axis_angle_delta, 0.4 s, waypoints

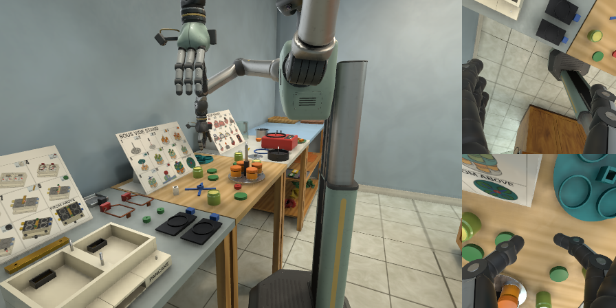R 553 -298 125, 1 1 -100, -1 -100 -1, 36, tips 0 -28 145, 23 103 129, 0 26 146, -23 103 129. L 367 424 460, 0 0 -100, 0 -100 0, 126, tips 0 76 145, 23 -74 147, 0 -74 147, -23 -74 147. Base. Camera 192 1063 466, 14 -95 -27, -99 -14 -2

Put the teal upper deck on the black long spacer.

right position: 2.0 -9.2 -2.8; rotation: 0.00 0.01 -1.00 12.1; gripper: 3.6; thumb: 0.0 0.0 0.0; index: 0.0 0.1 0.0; middle: 0.0 0.0 0.0; ring: 0.0 0.0 0.0
left position: -0.1 -0.2 0.1; rotation: 0.95 0.29 -0.12 0.1
base: 0.0 0.0 0.0
